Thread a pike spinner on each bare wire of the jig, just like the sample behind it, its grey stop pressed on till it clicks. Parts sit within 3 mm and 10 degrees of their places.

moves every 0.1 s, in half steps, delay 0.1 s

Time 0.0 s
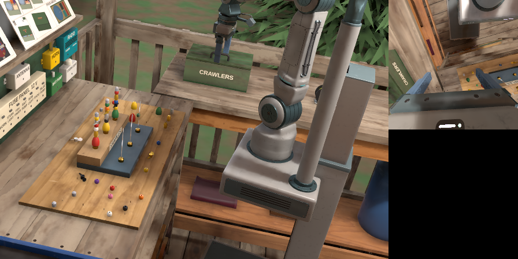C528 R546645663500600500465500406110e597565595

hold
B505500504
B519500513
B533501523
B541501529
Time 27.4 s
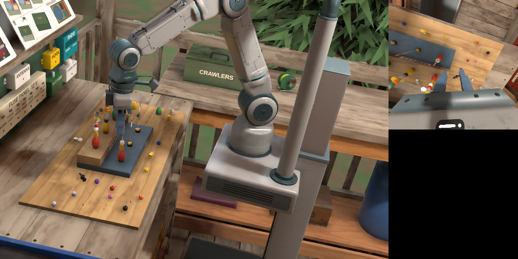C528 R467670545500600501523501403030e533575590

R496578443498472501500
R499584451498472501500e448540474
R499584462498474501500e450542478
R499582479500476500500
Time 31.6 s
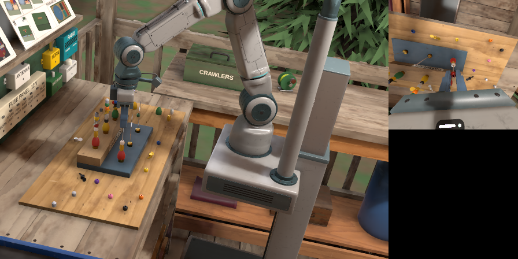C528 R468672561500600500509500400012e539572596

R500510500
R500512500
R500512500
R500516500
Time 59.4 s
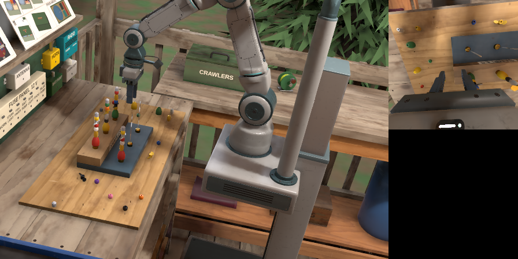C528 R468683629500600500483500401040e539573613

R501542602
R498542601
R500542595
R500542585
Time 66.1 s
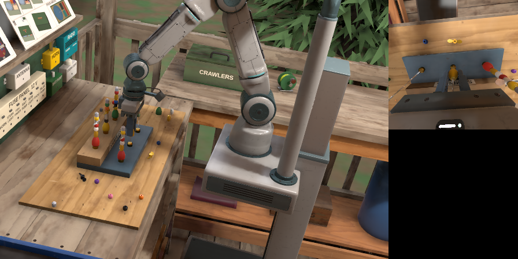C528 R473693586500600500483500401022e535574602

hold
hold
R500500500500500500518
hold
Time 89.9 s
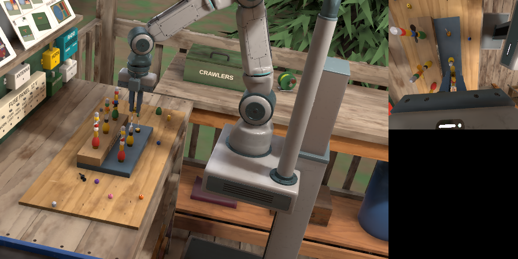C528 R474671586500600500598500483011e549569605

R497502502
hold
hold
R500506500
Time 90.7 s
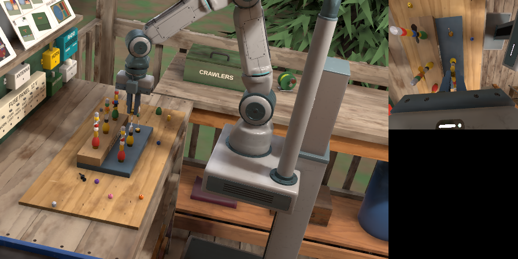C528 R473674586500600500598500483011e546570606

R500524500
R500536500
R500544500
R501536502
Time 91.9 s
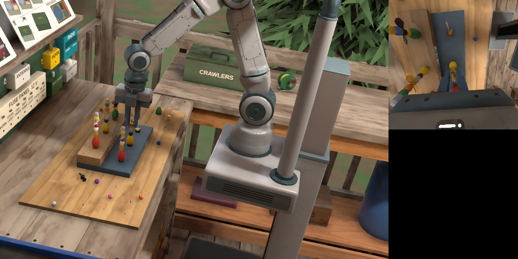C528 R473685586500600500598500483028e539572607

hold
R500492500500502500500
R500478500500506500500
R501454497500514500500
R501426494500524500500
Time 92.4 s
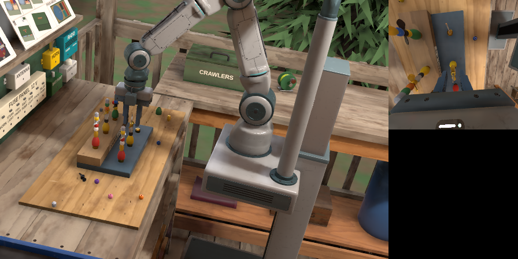C528 R473683586500600500598500481029e541571606

R505422475499530498500
R515438445499532498500
R518470422502532499500
R523504409502532499500
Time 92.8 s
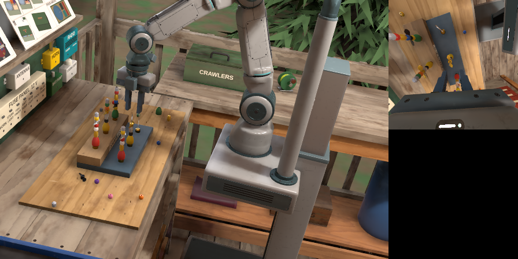C528 R474668580500600499592500461029e549569603

R523528407500532500500
R523540407500534500500
R524546408500534500500
R521548410500532500500
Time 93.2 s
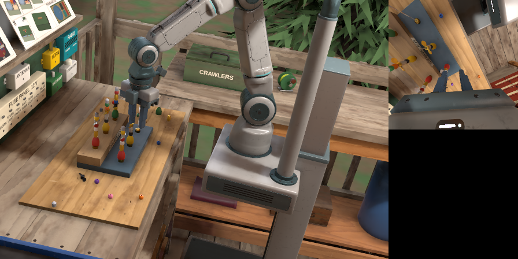C528 R479672560500600501579500439029e545570598

R520550413497532499500
R521552415497534499500
R522554417500534500500
R521558418500532500500
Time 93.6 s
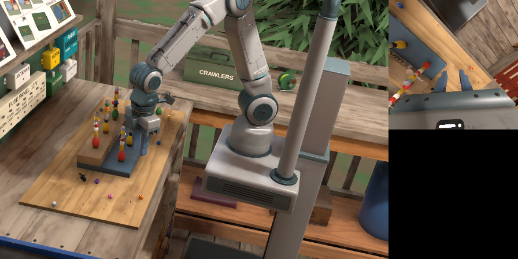C528 R484683540500600500562500421029e536574590

R517562427498530501500
R514568444498530501500
R511560465500524500500
R505542485500516500500
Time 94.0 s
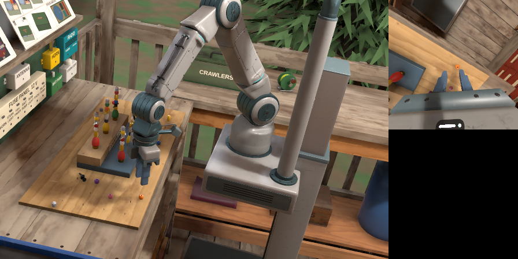C528 R488697525500600500541500409029e528581577

R501524497498508501500
hold
hold
R498498501500500500500
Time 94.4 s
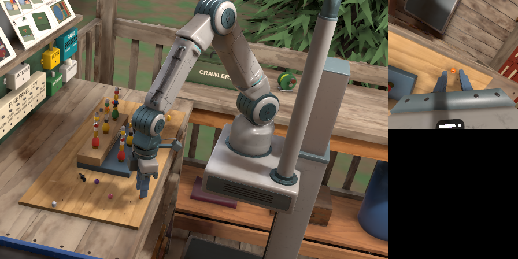C528 R488703522500600500534500406029e526584574

hold
R500506500
R500518500
R500524500
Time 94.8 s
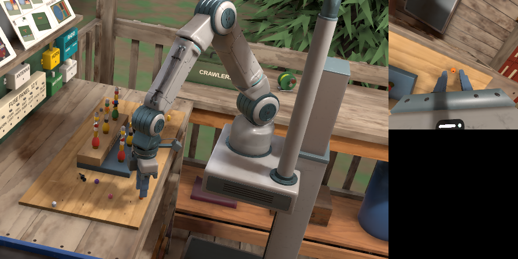C528 R488704522500600500534500406029e526584574

R500520500
R501514502
R501508502
R500504500
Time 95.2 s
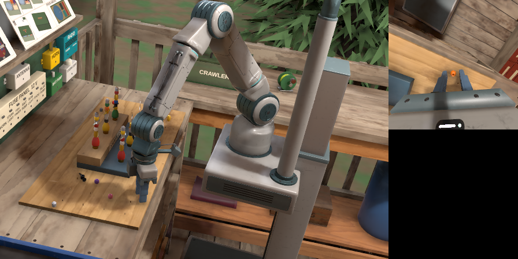C528 R488708522500600500534500406029e524586572

hold
R500500500500500500471
hold
hold
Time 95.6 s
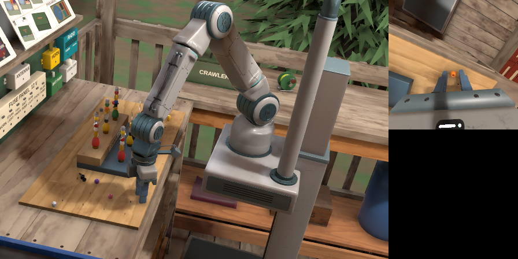C528 R488709522500600500534500406014e524586572

hold
hold
hold
R499484506
R496468517500502500500
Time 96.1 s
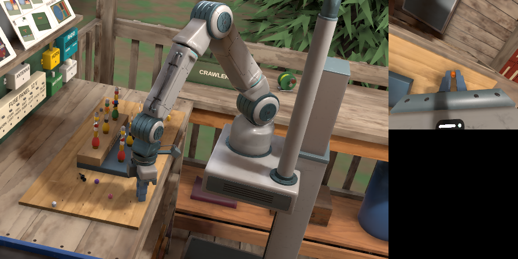C528 R488708523500600500534500406012e524586572

R491450541500508500500
R485440565500514500500
R481436581500520500500
R478438588502524499500
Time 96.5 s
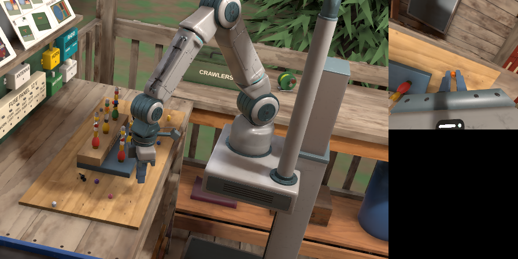C528 R485697533500600500527500404012e529580579

R476440592502526499500
R477444593500528500500
R478448595500528500500
R476450596502526499500
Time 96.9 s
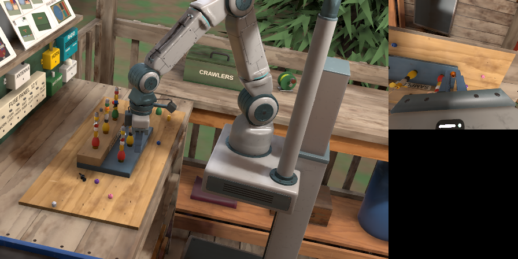C528 R481684553500600499507499400012e539573591

R475454597502526499500
R475456597500526500500
R477462593500522500500
R480470584502516499500
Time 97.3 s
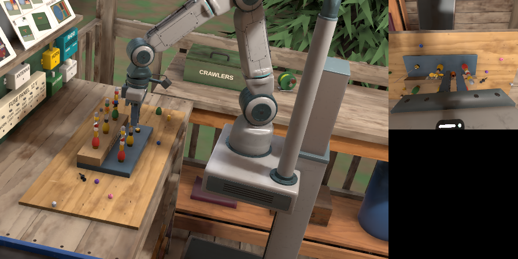C528 R475674575500600499487499401012e546570598

R484486560
R492500536
R495504515
hold
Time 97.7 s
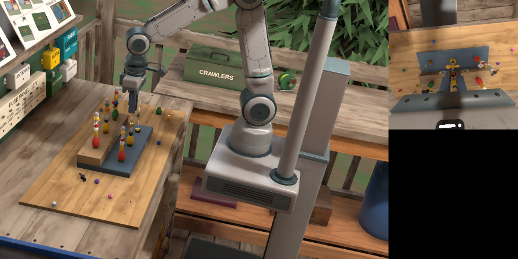C528 R473671586501600500483500402012e547569601

hold
R500500500
hold
R500506500
R500510500
R500512500
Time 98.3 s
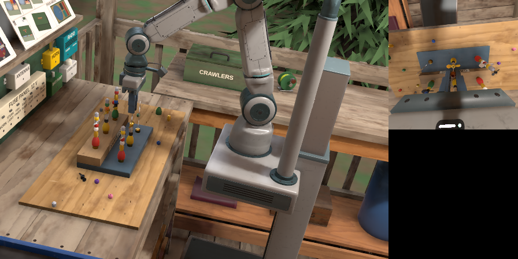C528 R473672586500600500483500401012e547569601

R500512500
R500514500
R500518500
R500526500
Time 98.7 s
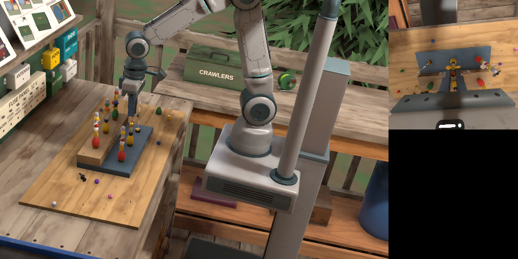C528 R472675586501600500483500401012e545570601

R500532500
R500528500
R501518502
R501508502
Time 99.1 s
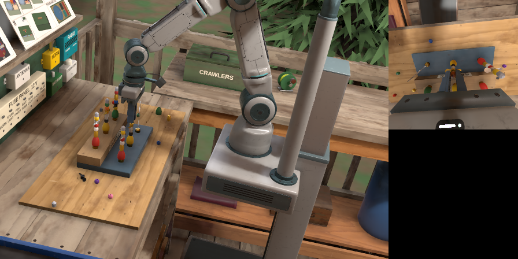C528 R472681586501600500483500401012e542571601

hold
hold
R500500500498500501518
hold
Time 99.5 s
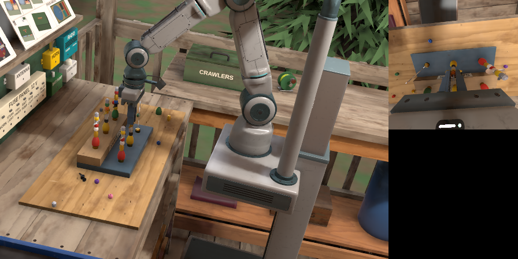C528 R472682586501600500483500401012e541571601

hold
hold
R500498500
R500484500
R500466500
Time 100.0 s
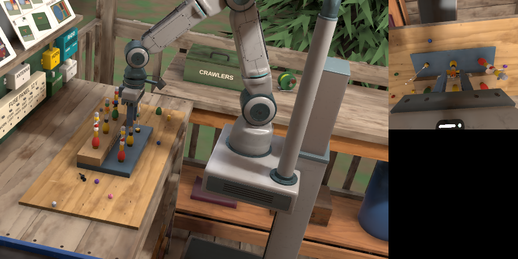C528 R472682586500600500483500401030e542571601

R500440504
R501420513
R502426539
R502450570
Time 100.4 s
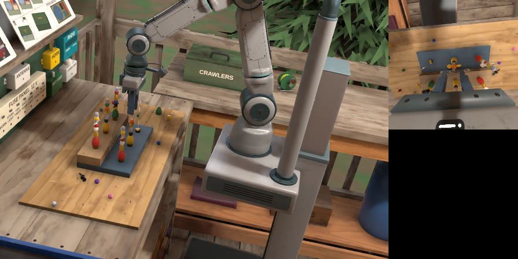C528 R473670587500600500483500401030e549569601

R501486590
R502516599
R502534599
R502542596
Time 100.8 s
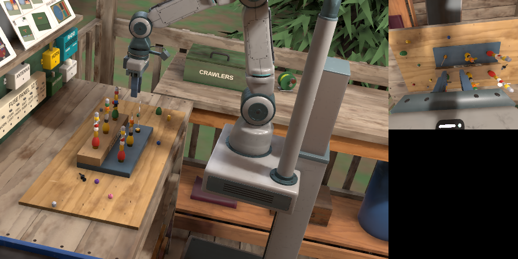C528 R473665605500600499483499401030e552568604

R503546593
R503550593
R502554592
R501558587
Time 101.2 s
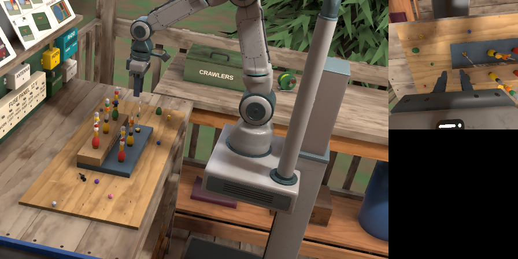C528 R474675626500600499483499401030e546570610

R503564582
R502570573
R502576551
R501576531
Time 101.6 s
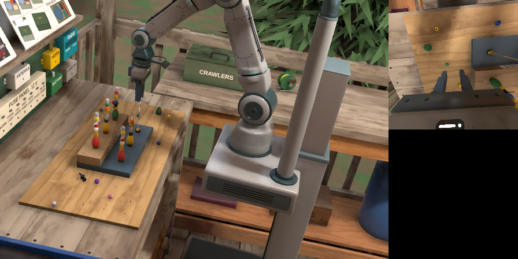C528 R474689644500600499483499401030e536575618

R501560513
R500536504
R500516500
hold
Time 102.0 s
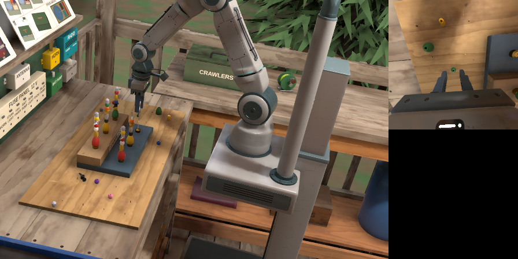C528 R474702648500600499483500401030e529580623

hold
hold
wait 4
R502512499
R502522499
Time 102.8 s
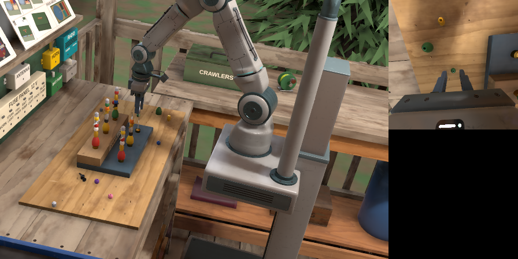C528 R474703648500600500483500401030e528580623

R499524498
R500518500
R500512500
hold
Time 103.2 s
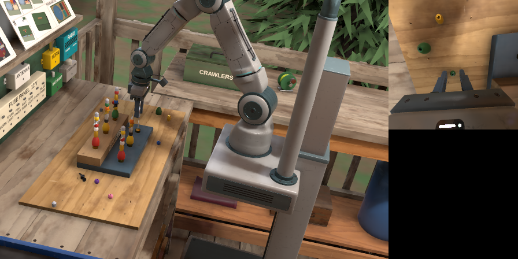C528 R474707648500600500483500401030e526582624

hold
R500500500500500500470
hold
hold
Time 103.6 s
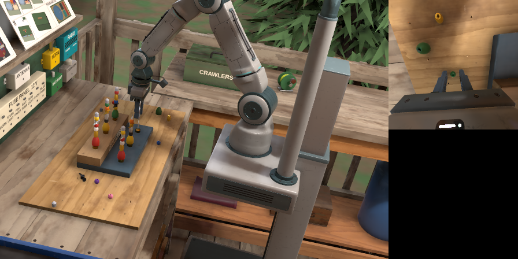C528 R474708648500600500483500401015e525582625

hold
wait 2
R502486499
R501466497
R501440490
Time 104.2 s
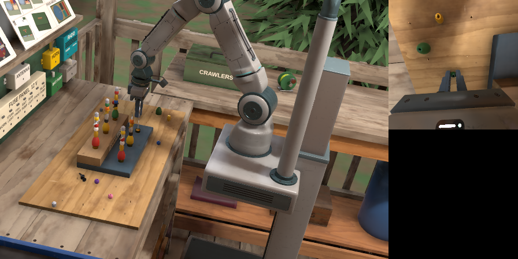C528 R474707648500600500483500401012e526582624

R500420481
R499410465
R499412451
R498422437
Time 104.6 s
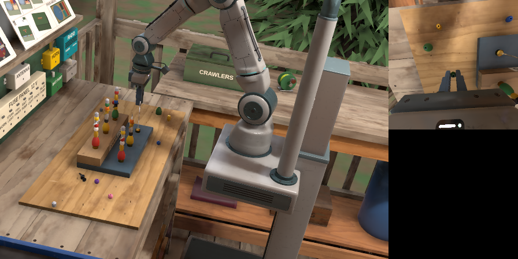C528 R474691644500600500483500401012e536575618

R497432426
R497446414
R499456406
R499468403
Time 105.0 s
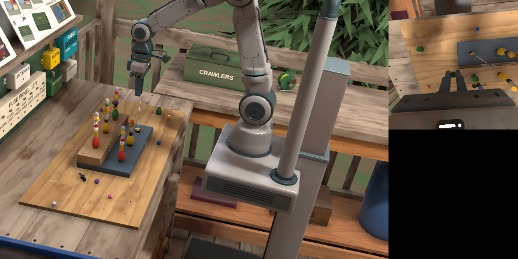C528 R474676628500600500483500401012e546570610

R498476401500500500500
R497484400
R496490398
R498498404
